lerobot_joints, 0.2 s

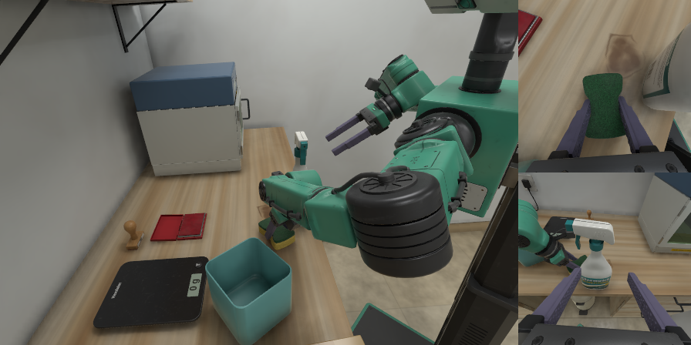R joints 74 24 -58 142 -131 95 60, 314 85 228, 62 54 -58, 66 -75 0, 80. L joints 56 105 -79 129 -106 41 15, 363 272 20, 45 -13 -88, -28 -96 0, 44. Torso joints 795. Camera -11 706 536, 61 -62 -50, -73 -68 -6
{"right_j1.pos": 74.1, "right_j2.pos": 23.5, "right_j3.pos": -57.8, "right_j4.pos": 142.2, "right_j5.pos": -131.4, "right_j6.pos": 95.2, "right_j7.pos": 59.9, "right_grip.pos": 100, "left_j1.pos": 56.3, "left_j2.pos": 104.5, "left_j3.pos": -79.3, "left_j4.pos": 129.4, "left_j5.pos": -105.7, "left_j6.pos": 40.6, "left_j7.pos": 15.4, "left_grip.pos": 55, "t1.pos": 794.7}

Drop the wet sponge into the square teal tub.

{"right_j1.pos": 74.1, "right_j2.pos": 23.5, "right_j3.pos": -57.7, "right_j4.pos": 142.3, "right_j5.pos": -131.4, "right_j6.pos": 95.3, "right_j7.pos": 60.0, "right_grip.pos": 100, "left_j1.pos": 57.2, "left_j2.pos": 108.1, "left_j3.pos": -77.6, "left_j4.pos": 130.6, "left_j5.pos": -100.8, "left_j6.pos": 41.7, "left_j7.pos": 12.0, "left_grip.pos": 52, "t1.pos": 794.7}
